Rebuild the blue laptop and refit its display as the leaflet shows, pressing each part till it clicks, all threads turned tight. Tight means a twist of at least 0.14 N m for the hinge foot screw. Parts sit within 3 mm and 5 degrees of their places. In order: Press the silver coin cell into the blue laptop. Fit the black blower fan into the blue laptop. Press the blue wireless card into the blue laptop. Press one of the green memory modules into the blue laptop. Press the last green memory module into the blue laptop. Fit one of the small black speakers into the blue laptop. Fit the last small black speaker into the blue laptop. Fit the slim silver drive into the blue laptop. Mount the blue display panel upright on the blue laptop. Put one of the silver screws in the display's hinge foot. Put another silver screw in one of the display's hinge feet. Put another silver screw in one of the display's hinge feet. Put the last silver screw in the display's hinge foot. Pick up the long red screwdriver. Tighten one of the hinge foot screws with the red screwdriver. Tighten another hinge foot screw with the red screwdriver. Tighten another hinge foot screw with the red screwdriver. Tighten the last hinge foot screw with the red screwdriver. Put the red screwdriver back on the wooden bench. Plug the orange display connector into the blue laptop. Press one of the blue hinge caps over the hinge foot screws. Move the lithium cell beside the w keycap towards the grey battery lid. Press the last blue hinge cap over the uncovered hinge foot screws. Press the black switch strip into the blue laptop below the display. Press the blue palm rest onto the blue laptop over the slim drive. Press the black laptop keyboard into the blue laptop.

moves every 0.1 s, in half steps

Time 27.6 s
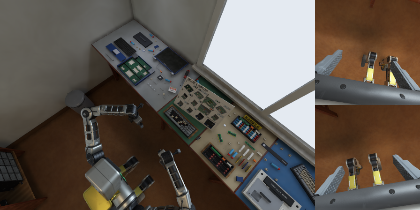C565 R502776268500600500567500426110e527734201 L449767335500600500567500426110e378725337

R500500500500500500460 L500500500500500500460
R500500500500500500460 L496488512502502497460
R500500500500500500460 L488468531505504494460
R500500500500500500460 L477446551507504491460
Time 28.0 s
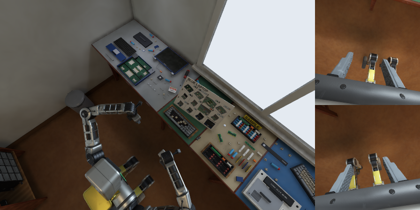C565 R502776268500600500567500426068e527734201 L448764338502600502566500425064e376725337

R500500500500500500460 L473430566510506487460
R500500500500500500464 L470422573514508486465
L467420576514508486500e475492490
L467420576512508484500e480488489
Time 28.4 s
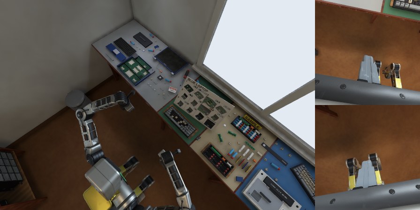C565 R502777268500600500568500426000e527734201 L442748353513599510562500422000e370724335

L470420576512508484500
L470420576512508484500
L470420576512508484500
L471422572512508484500
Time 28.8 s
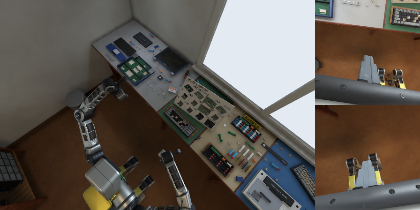C565 R502776268500600500567500426000e527734201 L434729372527595517557499418000e370722334

L472428567511508486500
L478440557510506487500
L483454543507504491500
L492472527507502495500
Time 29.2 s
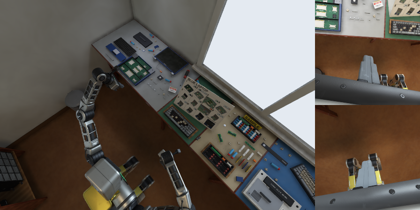C565 R502776268500600500567500426000e527734201 L430718382535591521553499415000e375718332

L497490510
hold
L500500500
hold
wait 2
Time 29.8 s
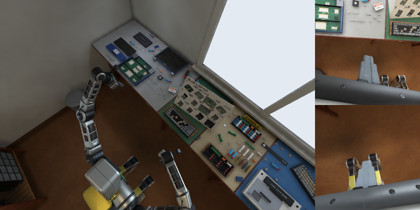C565 R502776268500600500568500426000e527734201 L429716383536591523553500415000e376717331

R496502502500502503500
R489504504501506506500
R481506508501510508500e498496503
R474508510501512511500e496492502
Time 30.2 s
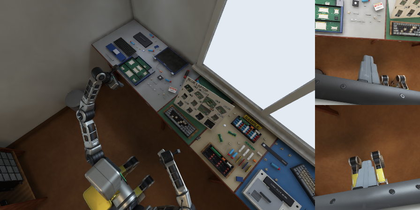C565 R500777268496600500564503424000e527734201 L429716383536591523553500415000e376717331

R467508512502516517500e495490503
R460510514501522521500e496492505
R455510518501526524500e495492506
R450508521499532527500e495492506
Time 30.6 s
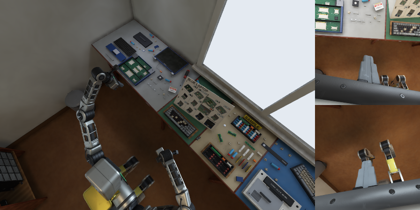C565 R491780272480598503548513413000e526732202 L429716383536591523553500415000e376717331

R444506525498538532500e494490508
R442504528495544535500e494488508
R443502533493550538500e492486507
R443496539490556541500e491486508
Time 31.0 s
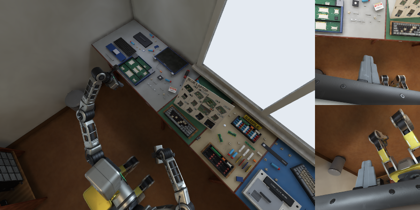C565 R480780278460591509517517403000e524729204 L429716383536591523553500415000e376717331

R445492546488562544500e491486508
R452486554485568547500e491486508
R463482560483574550500e491486505
R475476567479578555500e491486505
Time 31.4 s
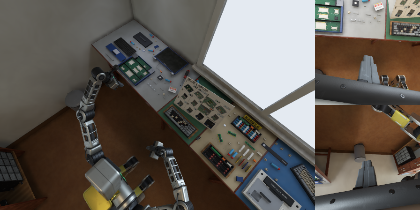C565 R469778289439575525465502407000e522726206 L429716383536591523553500415000e376717331

R491470572478580557500e490486503
R510466574479580558500e493488499
R527462575484578559500e495492496
R542458572487574558500e499494494
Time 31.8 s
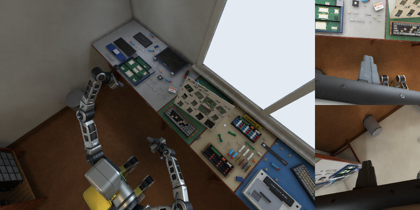C565 R472770306435551557424460449000e520723207 L429716383536591523553500415000e376717331

R556456565488572557500e502498491
R568456559491568557500e503500487
R578460550493564556500e504504488
R587464541495562555500e507504485
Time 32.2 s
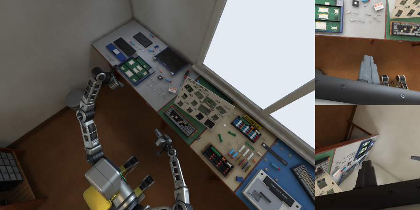C565 R487761319453532582433427490000e520723205 L429716383536591523553500415000e376717331

R592470530493560553500e508506483
R596480521490558554500e509510482
R599492510488556554500e509510482
R598504499485556554500e508510481
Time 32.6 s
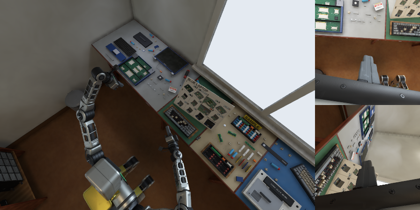C565 R508758322481526595469407519000e522724201 L429716383536591523553500415000e376717331

R593518490482554555500e508510481
R590528480479552555500e508510481
R586534472476552555500e508508481
R587534462475554557500e506508479
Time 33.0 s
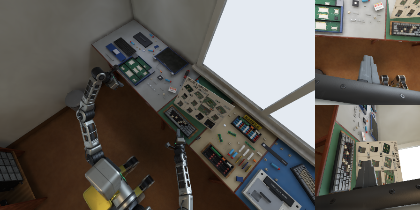C565 R527764317505539592519409537000e524726197 L429716383536591523553500415000e376717331

R593528451474556558500e502502478
R602514436472562557500e497494475
R608486425474564551500e494488475
R606460418481564543500
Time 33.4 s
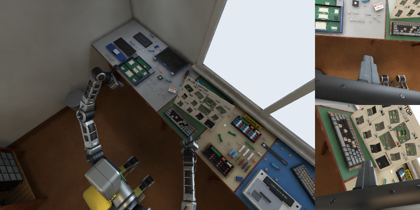C565 R549764303524561576568434532000e524726191 L429716383536591523553500415000e376717331

R603440413485562534500
R596428405488560528500
R585420399490558525500
R574418395494558523500
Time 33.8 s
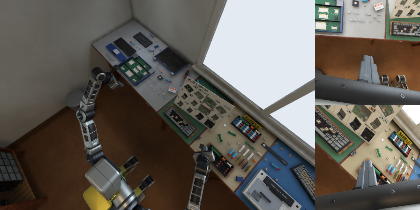C565 R568749283538573557588453501000e521721186 L429716383536591523553500415000e376717331

R561418392497556523500
R546424391500554523500e488486480
R532432393503550522500e491490480
R522438395503546522500e489488481
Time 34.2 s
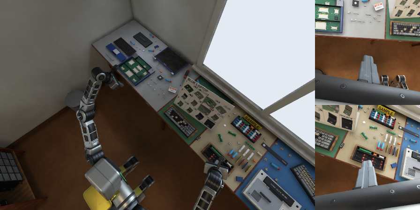C565 R577733260543580541589469466000e518718182 L429716383536591523553500415000e376717331

R512444402503542522500
R503452410503538522500
R496460415504536521500
R492466424505532519500
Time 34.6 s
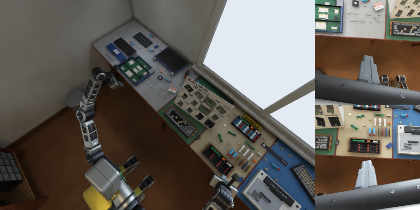C565 R577723241540586533580485442000e515715178 L429716383536591523553500415000e376717331

R490470433503526518500
R489476443502522517500
R487480452503518515500
R488484460503516512500
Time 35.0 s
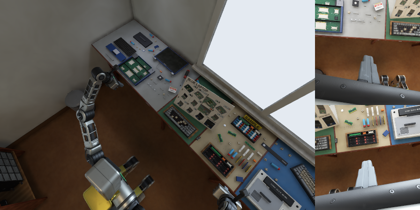C565 R575718229534589529571496430000e514714176 L429716383536591523553500415000e376717331

R489488468503512510500
R492492478502508507500
R494494488
R499498494499502502500
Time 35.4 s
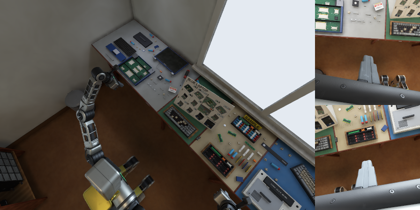C565 R573716225531590529567500426000e513713175 L429716383536591523553500415000e376717331

hold
hold
hold
R491520518499494502540 L503506493500492500535
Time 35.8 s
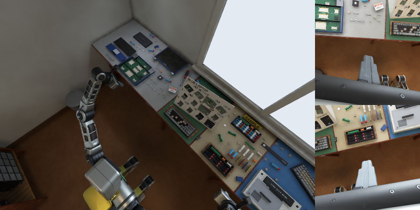C565 R573717225531591528567500426000e513713175 L429716383535591523554500416000e376717331

R483542537496490505540 L510514485500482500500e478502498
R475564554494484508540 L517524472499470502500
R469576565491480508540 L520530462497460500500
R467584571491478508539 L526540452496448502500
